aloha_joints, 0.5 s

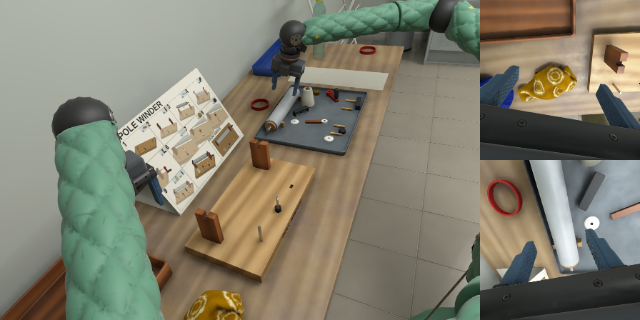R joints 101 39 -96 91 -88 82 125, 892 -171 130, 18 5 -98, -94 -29 -19, 70. L joints 142 74 -125 102 106 -102 25, 661 583 279, 0 0 -100, 0 -100 0, 110. Torso joints 515. Base. Camera 182 702 732, 59 -50 -63, -72 -68 -13
[2.486, 1.289, -2.186, 1.772, 1.847, -1.788, 0.439, 1.00, 1.763, 0.680, -1.670, 1.588, -1.538, 1.427, 2.180, 0.64, 0.515, 0.000, 0.000, 0.000]

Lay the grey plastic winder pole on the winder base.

[2.487, 1.290, -2.186, 1.773, 1.847, -1.788, 0.439, 1.00, 1.701, 0.664, -1.706, 1.565, -1.584, 1.352, 2.178, 0.64, 0.515, 0.000, 0.000, 0.000]
